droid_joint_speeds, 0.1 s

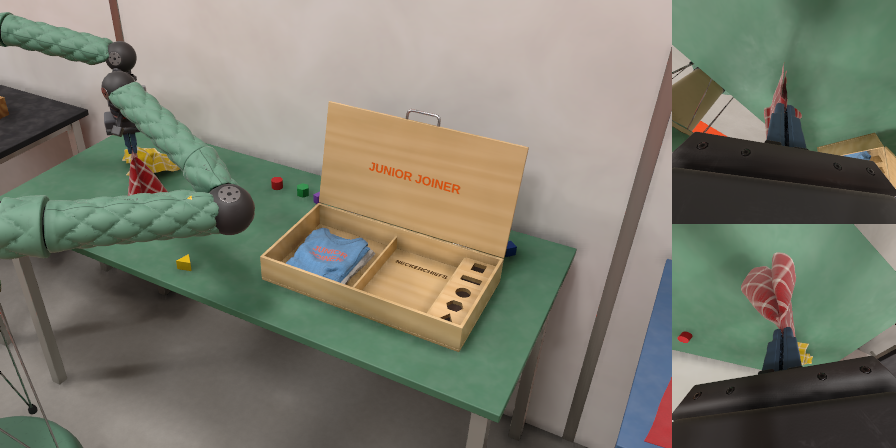R joints 83 49 -67 126 89 -95 32, 635 -134 261, 17 17 -97, -71 71 0, 2. L joints 114 25 -108 99 123 -75 -70, 728 -41 261, -17 -17 -97, 71 -71 0, 2. Torso joints 602. Base. Camera -535 -1528 1172, 71 43 -56, 52 -85 0

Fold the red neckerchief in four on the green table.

[-0.01, 0.18, 0.00, -0.13, 0.09, 0.08, -0.74, 0.96, 0.02, -0.10, -0.02, -0.05, 0.01, 0.12, 0.43, 0.96, 0.023, 0.000, 0.000, 0.00]
